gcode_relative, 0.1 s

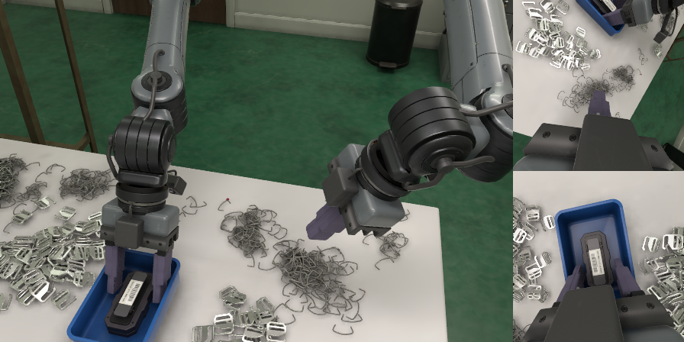R 674 -113 23, 42 0 -91, 1 -100 0, 57. L 611 129 140, -9 -46 -88, -87 -40 30, 0. Base. Camera 1077 154 613, -75 -18 -63, -24 97 1

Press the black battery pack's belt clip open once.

T1 G91 G1 X0.0 Y0.0 Z0.0 A0.0 B0.0 C0.0 S62.4
T2 G91 G1 X0.0 Y0.0 Z0.0 A0.0 B0.0 C0.0 S0.2
